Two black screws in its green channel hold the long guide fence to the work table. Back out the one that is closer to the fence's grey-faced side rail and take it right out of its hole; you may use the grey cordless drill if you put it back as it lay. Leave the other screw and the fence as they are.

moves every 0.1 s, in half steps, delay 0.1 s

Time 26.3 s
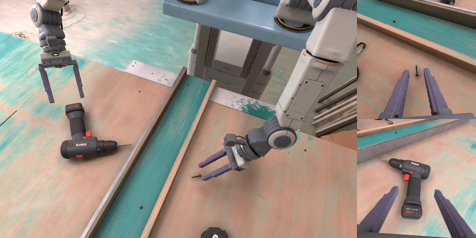C555 R416635358521567429408488462076e447537424 L525655309434574487481500598030e576543347

L543398511
L542412509
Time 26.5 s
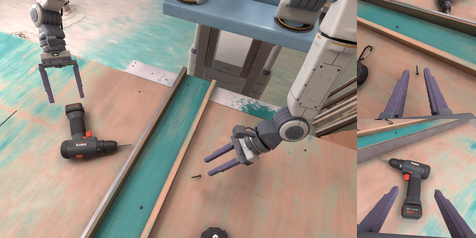C555 R416635358521567429408488462076e447537424 L528646309434574487480500598030e579535349

L533430508
L521458504
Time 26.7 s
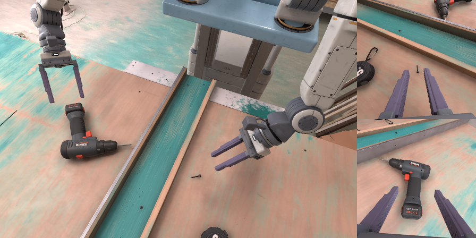C555 R416635358521567429408488462076e447537424 L532638310434574487481500598030e582528353

L510480503
hold
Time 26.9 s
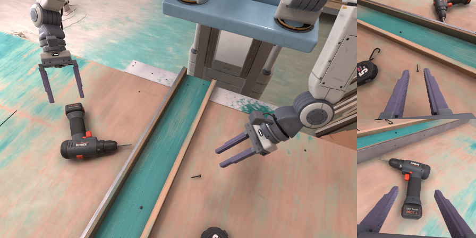C555 R416635358521567429408488462076e447537424 L533635310434574487481500598030e584525355

hold
hold
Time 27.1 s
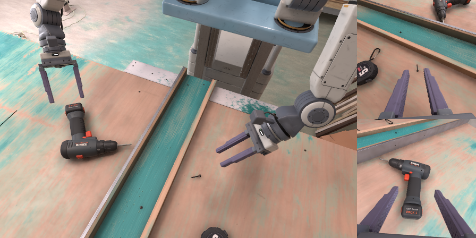C555 R416635358521567429408488462076e447537424 L534635310434574487481500598030e584524355

hold
hold
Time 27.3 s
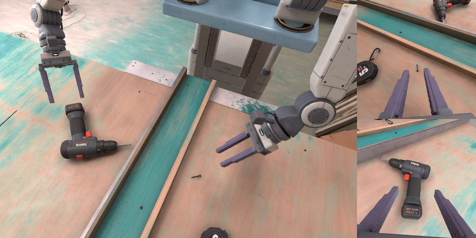C555 R416635358521567429408488462076e447537424 L534635310434574487481500598030e584524355

hold
hold
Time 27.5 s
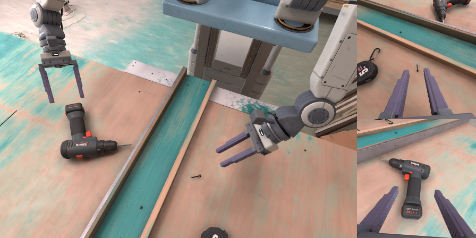C555 R416635358521567429408488462076e447537424 L534635310434574487481500598030e584524355

hold
hold
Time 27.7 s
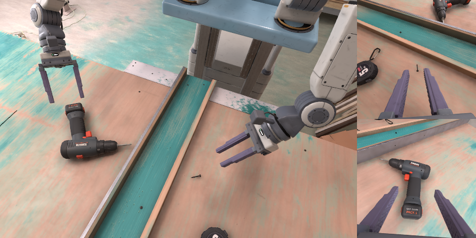C555 R416635358521567429408488462076e447537424 L534635310434574487481500598030e584524355

done
